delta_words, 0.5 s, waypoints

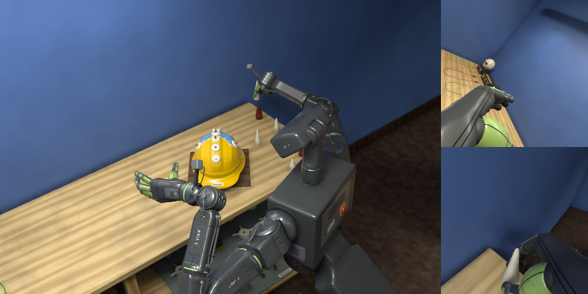R 72 1250 2013, -46 84 30, 56 1 83, 20, tips 16 28 125, 23 62 125, 7 64 125, -10 42 56, -22 42 51. L -266 947 1130, -34 16 93, 94 3 34, 96, tips 15 12 123, 21 -106 124, 4 -106 125, -13 -107 122, -28 -104 102. Base. Camera 1422, -5 61 79, 100 8 0

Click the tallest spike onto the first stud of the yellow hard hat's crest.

R left 2 down 1 tipaway 0 close 14t500512497i499496499m499492497r500500500l501499501 L left 3 down 2 near 1 tipaway 0 B510579420
